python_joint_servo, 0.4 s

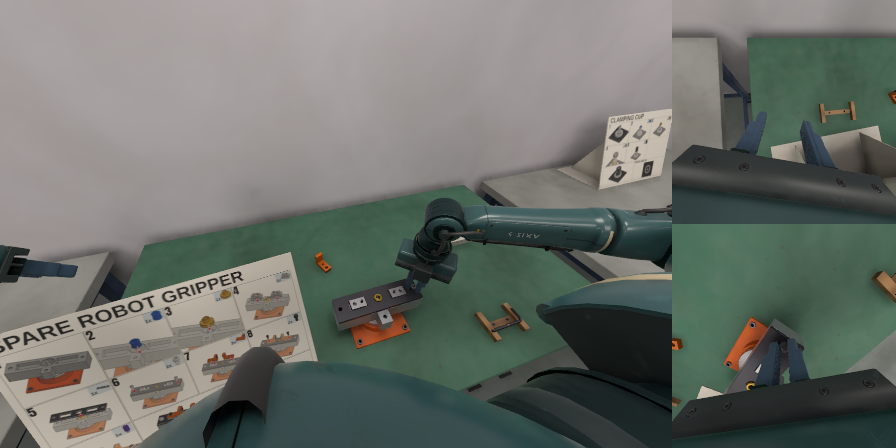R joints 63 73 -83 127 -107 79 97, 333 -288 952, 0 1 -100, -67 -74 -1, 12. L joints 107 85 -104 114 -93 63 13, 467 376 1104, 47 -15 -87, -30 -95 1, 48. Torso joints 489. Base. Head -17 43. Camera 109 -25 1422, 70 -22 -68, -29 -96 0
right.servo_j([1.107, 1.280, -1.448, 2.222, -1.871, 1.387, 1.698])
right.gripper.move(0.012)
left.servo_j([1.864, 1.477, -1.812, 1.987, -1.631, 1.102, 0.232])
left.gripper.move(0.048)
torso.move(0.489)
base.move(0.000, 0.000, 0.000)
head.move(-0.299, 0.749)

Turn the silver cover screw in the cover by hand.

right.servo_j([1.067, 1.280, -1.400, 2.224, -1.874, 1.401, 2.600])
right.gripper.move(0.000)
